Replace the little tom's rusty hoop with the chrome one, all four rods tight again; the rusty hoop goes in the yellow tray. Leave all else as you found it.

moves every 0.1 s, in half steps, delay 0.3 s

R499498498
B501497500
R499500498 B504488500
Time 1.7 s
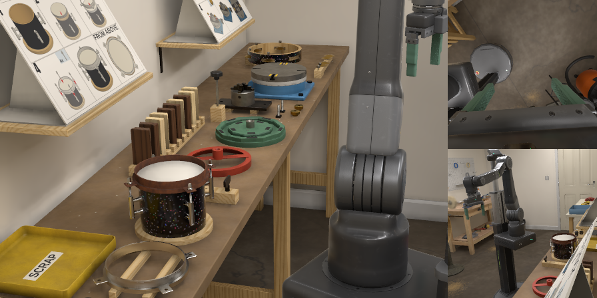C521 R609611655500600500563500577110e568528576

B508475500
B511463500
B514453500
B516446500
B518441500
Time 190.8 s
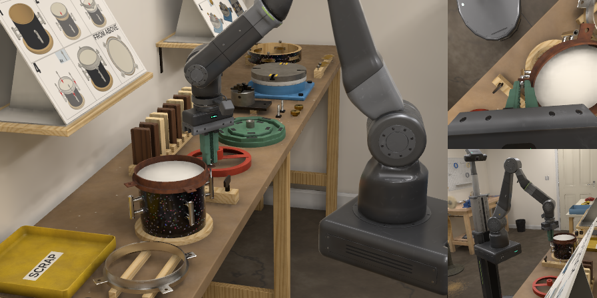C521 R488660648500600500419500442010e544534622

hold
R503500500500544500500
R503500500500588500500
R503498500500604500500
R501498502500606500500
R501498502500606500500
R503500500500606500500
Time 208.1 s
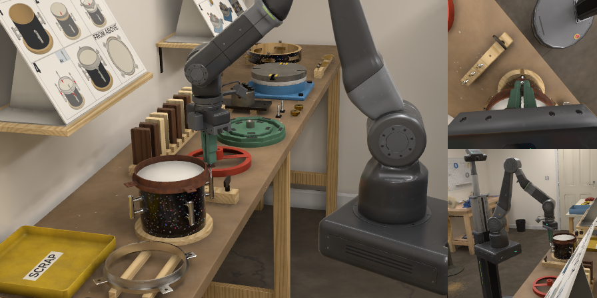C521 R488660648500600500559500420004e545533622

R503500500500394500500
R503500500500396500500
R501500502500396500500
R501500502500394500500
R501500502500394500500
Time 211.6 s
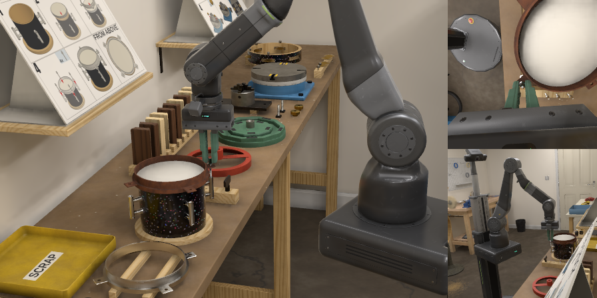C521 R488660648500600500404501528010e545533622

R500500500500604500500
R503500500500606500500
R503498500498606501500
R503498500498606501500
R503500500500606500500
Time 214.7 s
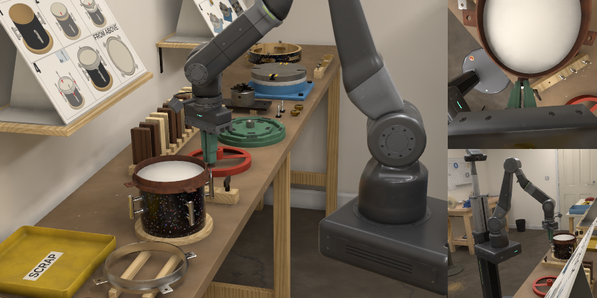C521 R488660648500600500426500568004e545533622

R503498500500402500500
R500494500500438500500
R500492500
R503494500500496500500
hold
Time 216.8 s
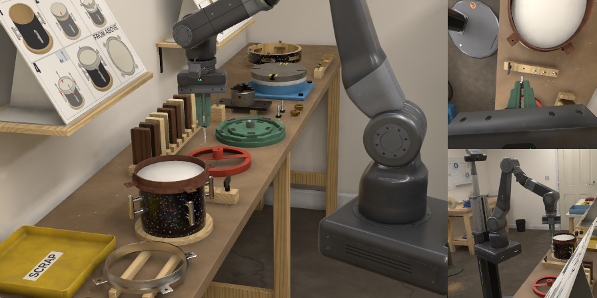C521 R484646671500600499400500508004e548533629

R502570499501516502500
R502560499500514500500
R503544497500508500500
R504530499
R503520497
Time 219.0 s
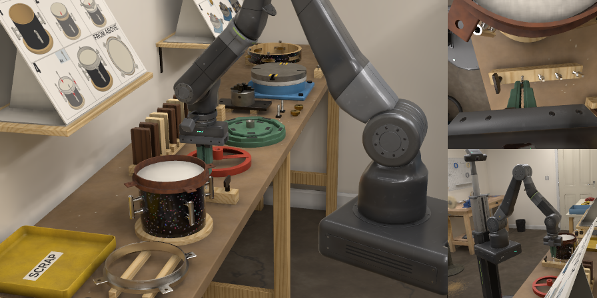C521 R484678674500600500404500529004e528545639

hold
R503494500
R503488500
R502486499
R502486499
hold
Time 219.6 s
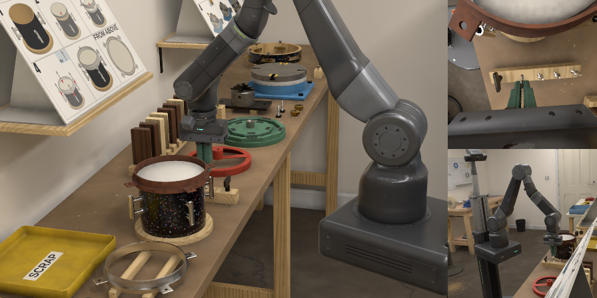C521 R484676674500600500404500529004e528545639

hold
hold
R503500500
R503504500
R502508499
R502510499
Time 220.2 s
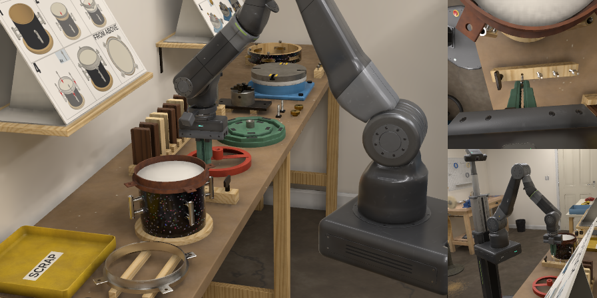C521 R484674674500600500404500529004e530544638

R503510497
R504510499
R503510500
R503510500
R502510499
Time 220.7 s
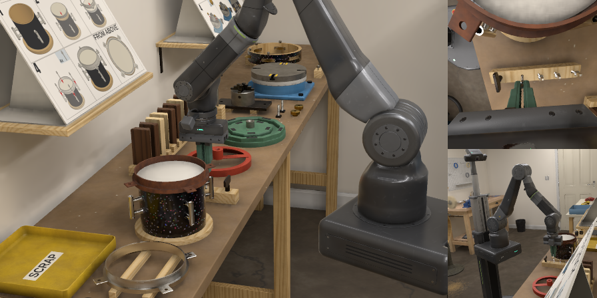C521 R484677674500600500404500529004e528545639

R502510499
R502510499
R503510500
R503510500
R502510499
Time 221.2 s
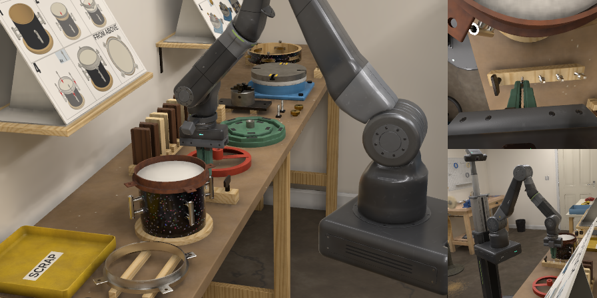C521 R484680674500600500404500529004e526546639

R502508499
hold
hold
hold
R503498500500502500510
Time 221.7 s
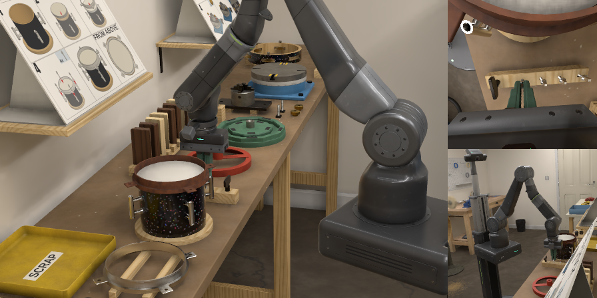C521 R484683674500600500404500529004e524548640

R503498500500502500506
hold
hold
hold
hold
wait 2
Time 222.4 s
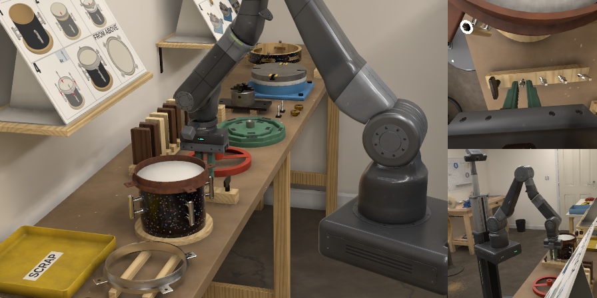C521 R484683674500600500405500530013e524548640

hold
hold
hold
R502488499
R500474500501498502512
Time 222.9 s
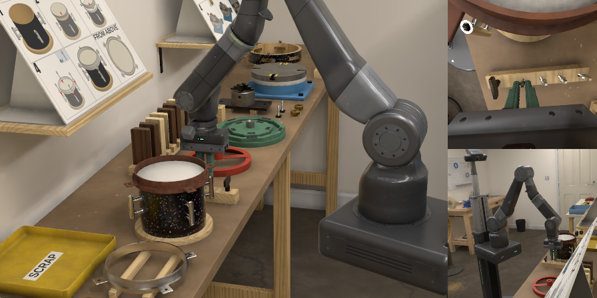C521 R484683674500600500405500530010e524548640

R500460503508488503500
R501452504517480504500
R501444504522476505500
R500442503524474503500
R500442506525472505500
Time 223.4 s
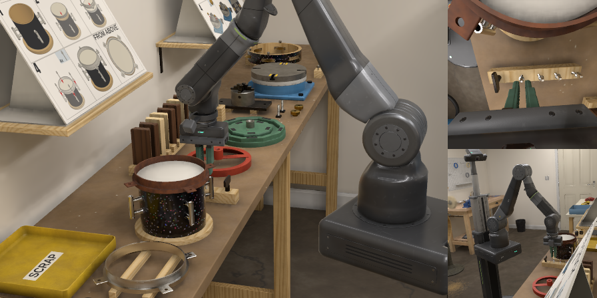C521 R484677675499600504403498525010e528545638

R498442504525472505500
R500446500525474505500
R499452496524474506500
R500458487522474505500
R500466479524474503500
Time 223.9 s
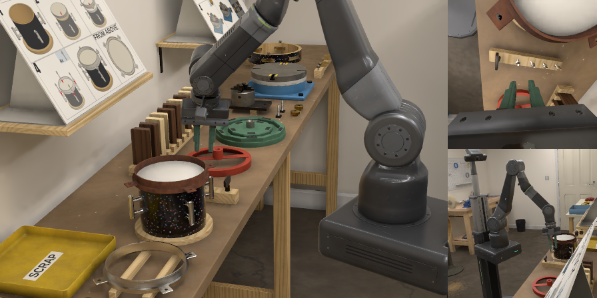C521 R483662676492596525400492499022e539537630

R500476469525472505500
R500484460524472506500
R502490453522474505500
R501494449522474505500
R499496446524472506500
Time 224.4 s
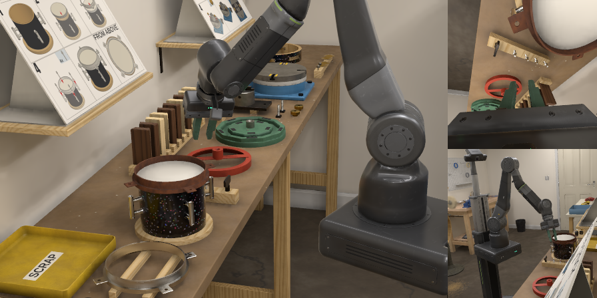C521 R483653670480588542404491472022e549532623

R500496448524472506500
R501498452521474506500
R499498453517478504500
R501502457513484502500
R501508465510488502500
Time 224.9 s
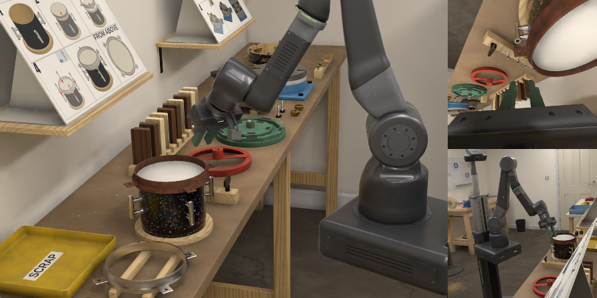C521 R483651656464576554415496448022e552531619

R500506479
hold
hold
hold
R501500502
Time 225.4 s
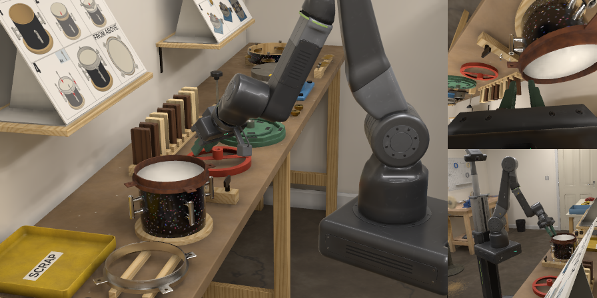C521 R482652647457571556421500439022e550531616

R501502502
R500508503
R498516507
R495520510
R494520508
R497518505
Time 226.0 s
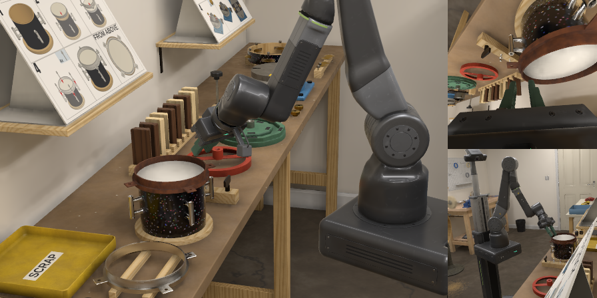C521 R482653648457571556421500439022e549531617

R497514505
R498510504
R500508503
hold
hold
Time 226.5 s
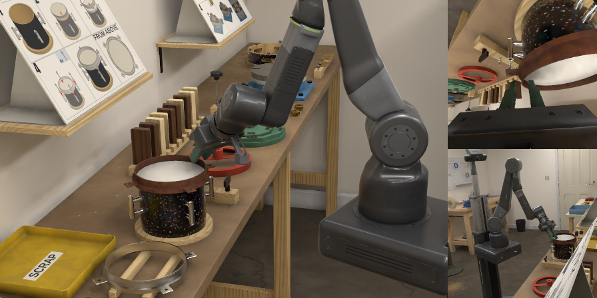C521 R481658650457571556421500439022e543534619

hold
R500498500500500500478
hold
hold
R503500500
hold
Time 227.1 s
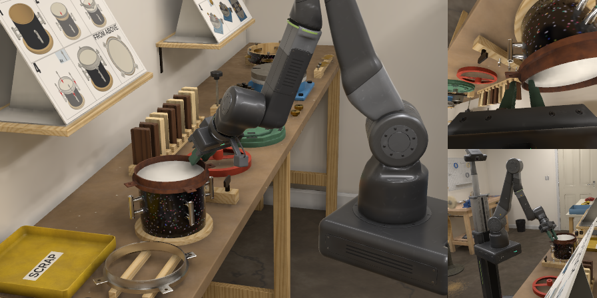C521 R480659650457571556421500439022e542535619

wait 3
R503494500495500504500
R503486500494500508500
R501476502
R499466498
R491454487
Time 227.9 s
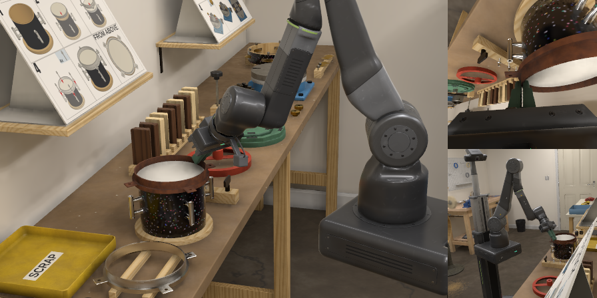C521 R480659650456571555421499439002e542534620

R481446469498500504500
R462460443
R445484423
R437498414
R436498413
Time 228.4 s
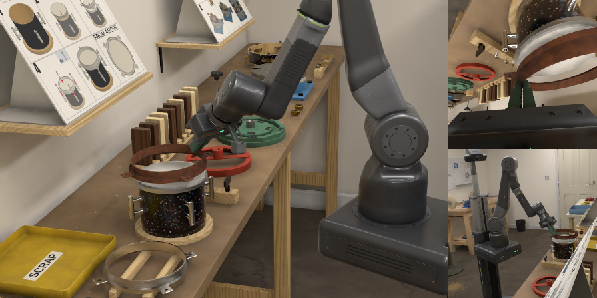C521 R478650647455571554421496439003e551531616

R439496413
R439496413
R439496416
R437500417
R433512428
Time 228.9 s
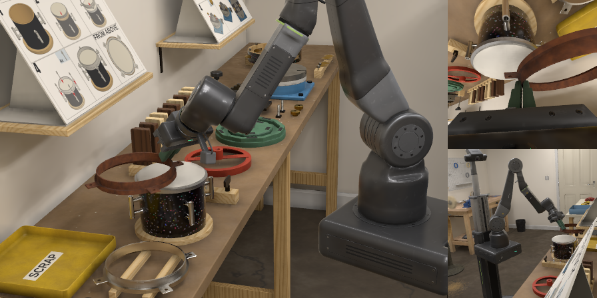C521 R462648625455571554421496439003e543535604

R428530443
R427552473
R428568499
R431574512
R434574515
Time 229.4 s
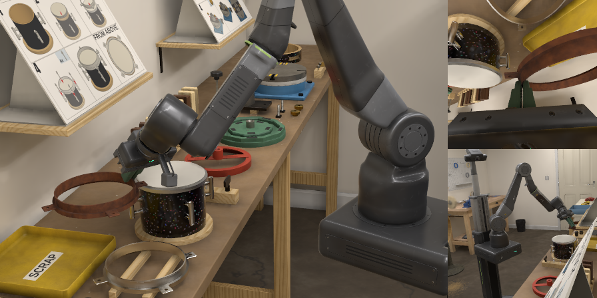C521 R444652605455571554421496439003e530544591

R435568516
R438560513
R445546513498500504500
R454532510
R474514506
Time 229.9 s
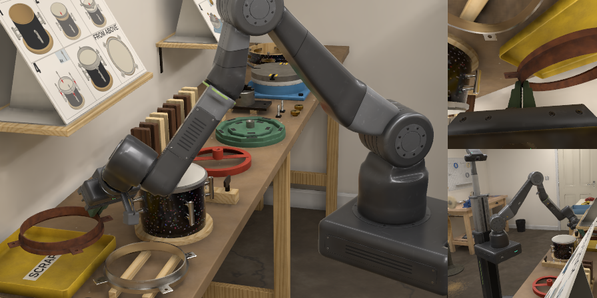C521 R425672607455571554421496439003e509562589

hold
hold
hold
R501496502
hold
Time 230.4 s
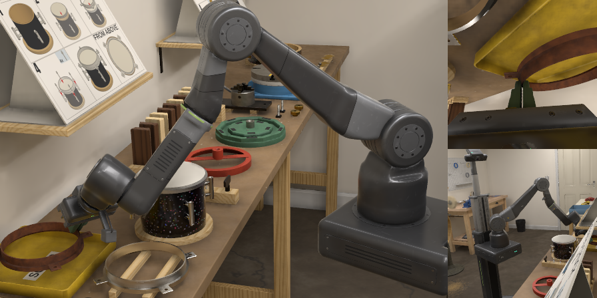C521 R414680609454571554421495439003e501571589

hold
R501494502
hold
hold
hold
R502510499
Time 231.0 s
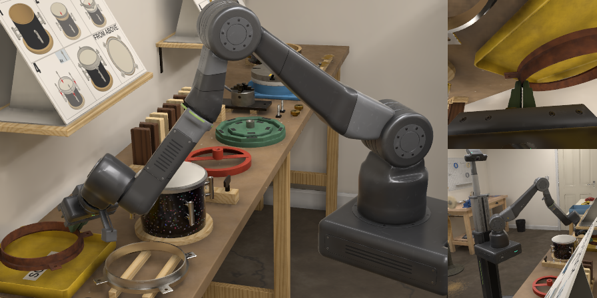C521 R414680609454571554421495439003e501571590

R502522499
R503528500
R503526500
R503524500
R502520499498500501500
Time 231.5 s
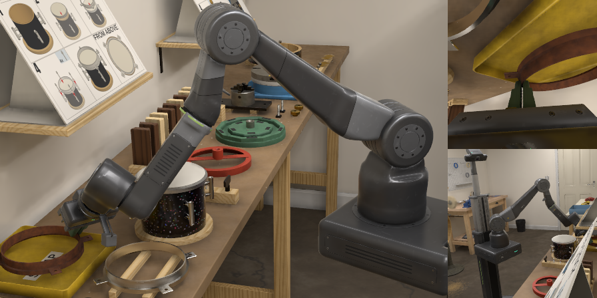C521 R414683609454571554421495439003e500573590

R502512499
R503506500
hold
hold
R503496500498500501500
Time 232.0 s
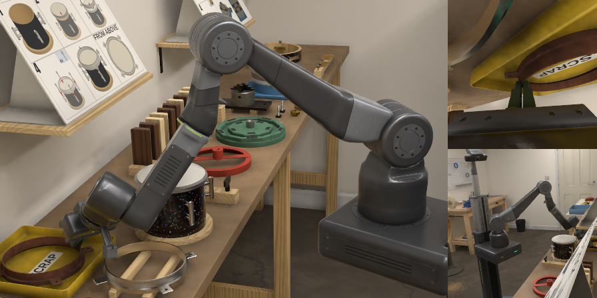C521 R414689609454571554421495439002e497577589

hold
hold
hold
R502498499500500500520
hold
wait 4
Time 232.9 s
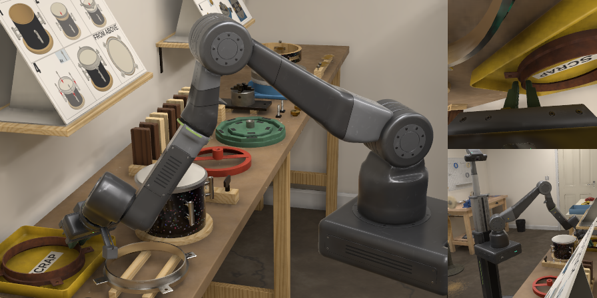C521 R414689609454571554421495439022e497577589

hold
hold
R504498502
hold
R503498500
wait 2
R503488500
R506476500
R513450497502500499500
R526434494
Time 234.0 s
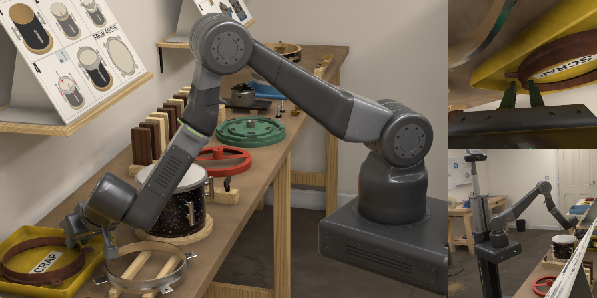C521 R414689609454571554421495439022e497577589

R558450485502500499500
R586480477
R596494474500500497500
R599498474
R599500474502502499500
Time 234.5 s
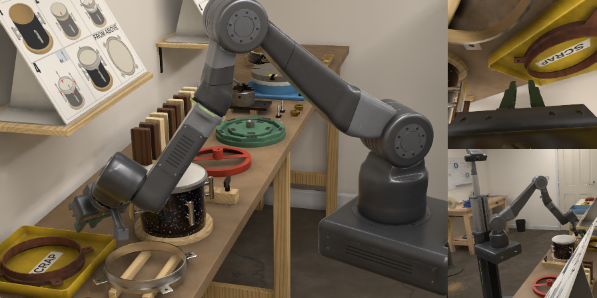C521 R423678607455571554421496439022e504567588

R599500474503502497500
R599500474
R599500474500500497500
R590500476
R580500479502500499500
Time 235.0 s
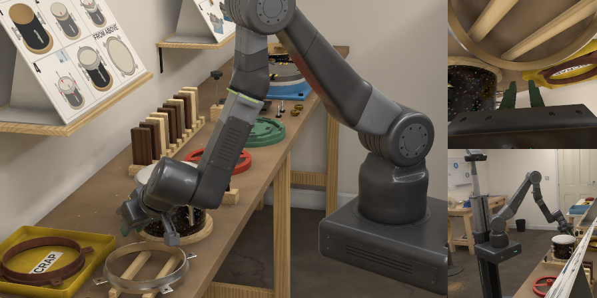C521 R449678599456571555421498439022e515558582

R565506484
R551510488
R529508494
hold
hold
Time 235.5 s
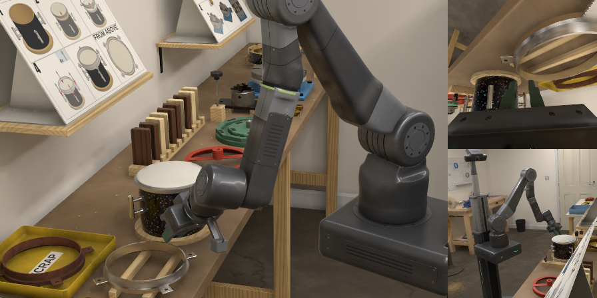C521 R469679593456570556421499439022e525553576

hold
hold
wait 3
R498508504
R495518507
R495522510
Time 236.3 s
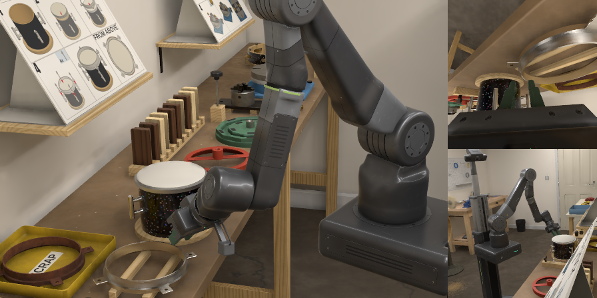C521 R472680592457571556421500439022e525553574

R495520510
R497518508
R497516505
R498510504
R500506503
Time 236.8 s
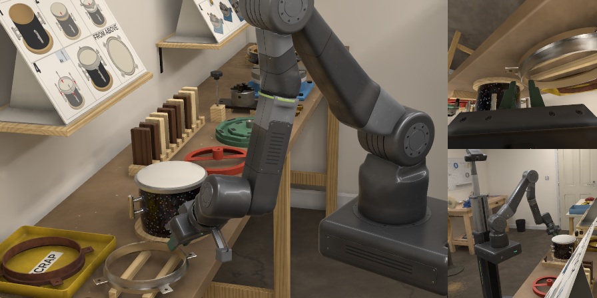C521 R470684594457571556421500439022e522556574

hold
hold
R501500502499500498478
hold
R501498502500500500500
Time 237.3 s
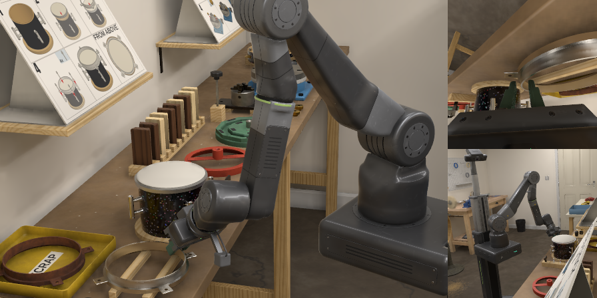C521 R470687594457571556421500439022e519559574

hold
hold
hold
hold
hold
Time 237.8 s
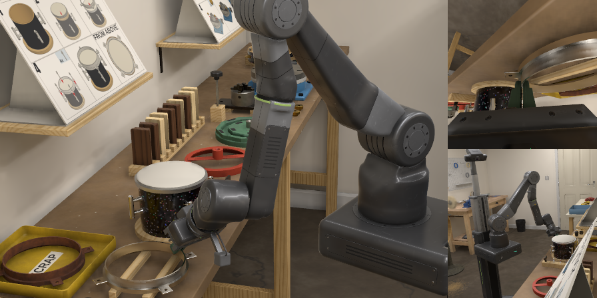C521 R470687594457571556421500439003e519559574

R501492502497500505500
R501482502494500508500
R501456502
R501428502
R503404500498500504500
R503394500
R502392506
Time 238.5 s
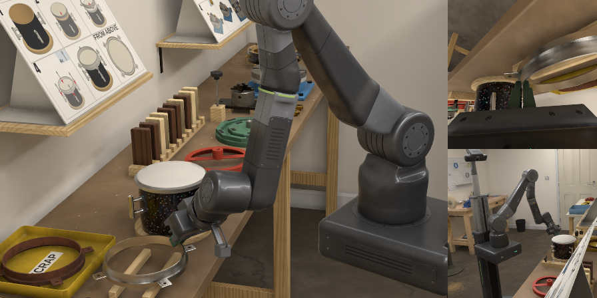C521 R470681595455571554421497439003e522555576

R503398516
R508422546
R514450578
R518476598
R520490604
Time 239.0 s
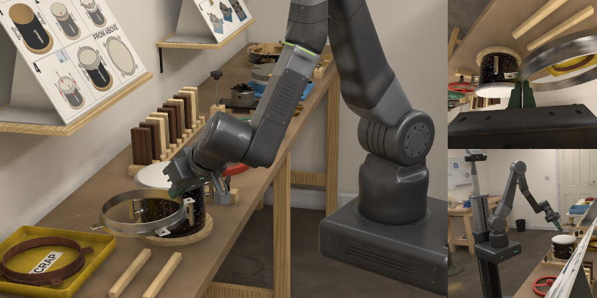C521 R470654597454571553421496438003e542539586

R521498605
R521498605
R520498604
R520498601
R520498591
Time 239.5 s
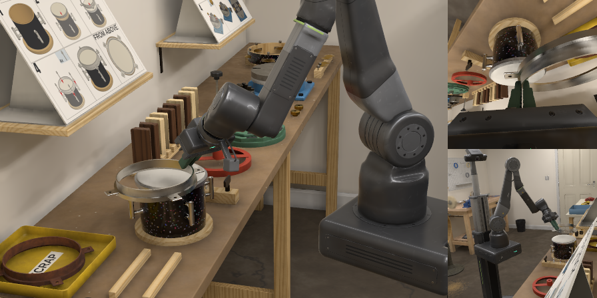C521 R475650624454571554421496438003e549532602

R516500578
R511508553
R506516532
R503512513
R503504503
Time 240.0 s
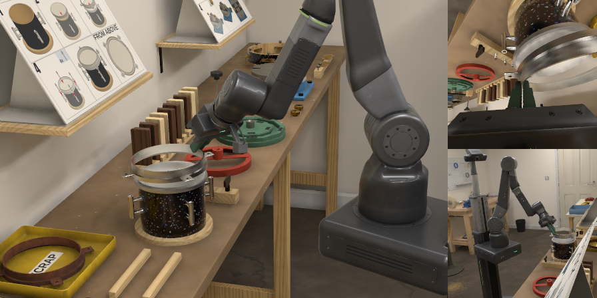C521 R480651648454571554421496439003e552531616

hold
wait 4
R502494499
hold
hold
hold
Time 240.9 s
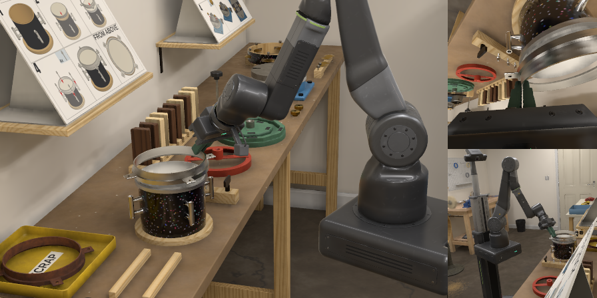C521 R480654650454571554421496439003e549532619

R500500500498500504500
R500504500497500505500
R502506499497500505500
R503508500
R503508500
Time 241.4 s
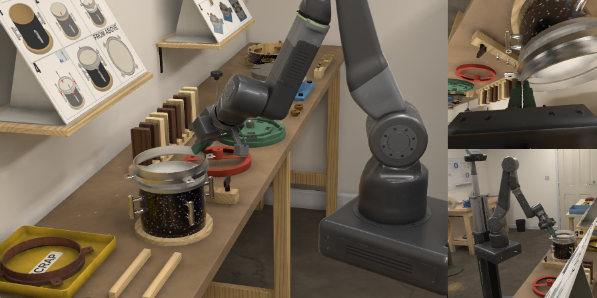C521 R480654650454571554421495439003e549532619

R502508499
R502508499
R502508499
R502508499
R502508499
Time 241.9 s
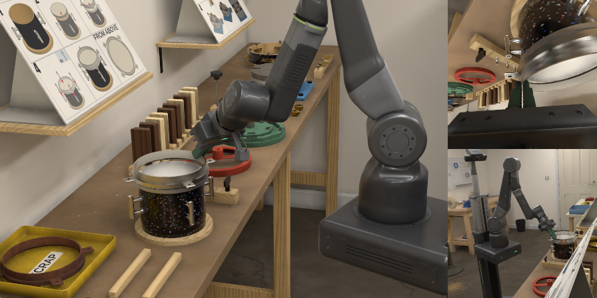C521 R480657650453570553421494439003e546533621

R502506499
hold
hold
R503498500
R501498502500498500513
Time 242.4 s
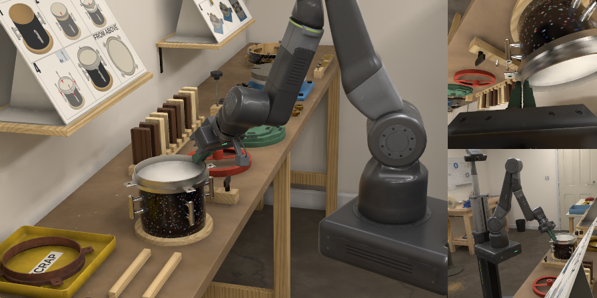C521 R480659650453570553421493439003e543534622

hold
R503498500498500501500
hold
R502498499
hold
hold
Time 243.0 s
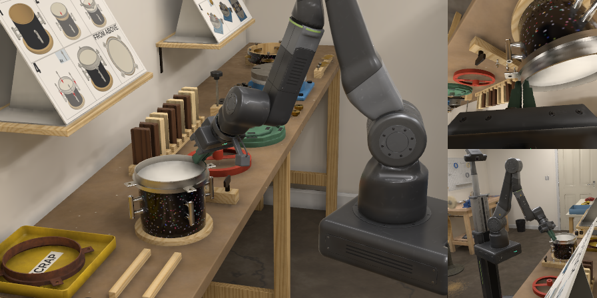C521 R480659650453570553422494438004e543534622

hold
hold
R501500502
hold
R503500500
R503500500
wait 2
R503488500
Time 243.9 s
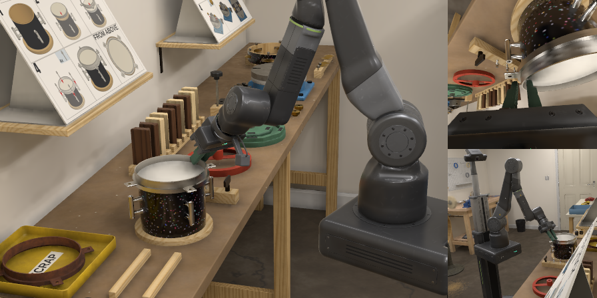C521 R481659650452571553422493438016e543534622

R503476500500500500494
R503474500496506498500
R503476503490510498500
R503478503489512496500
R504480507489514496500
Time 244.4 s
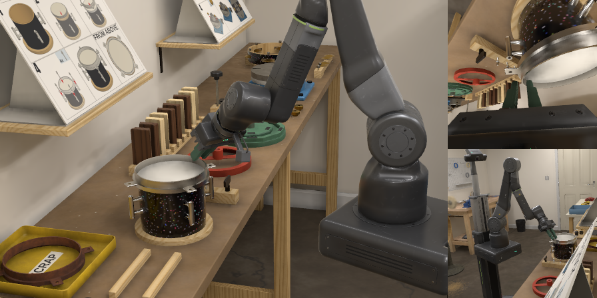C521 R481656650453571553421493439016e546533621

R503488519483520496500
R506494537479526494500
R506498547475528492500
R506502550475528492500
R506502550475530492500
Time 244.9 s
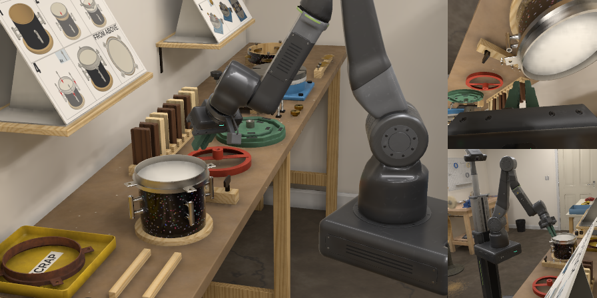C521 R481652653463579549413489452010e552530618

R506504550475530492500
R506504550475530492500
R506506547477528491500
R506512537477528491500
R505522530475528492500
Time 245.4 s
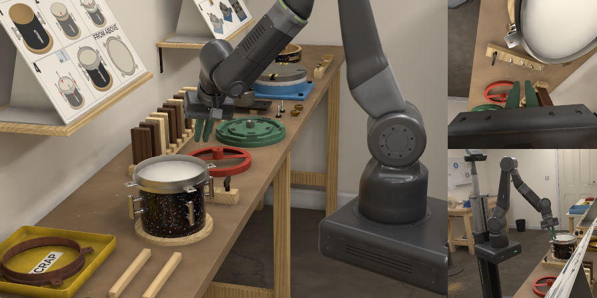C521 R482653667479591536403486479010e551531621

R505534522475528492500
R505544512476528494500
R504550502478528493500
R503554497478526493500
R503550495479522494500
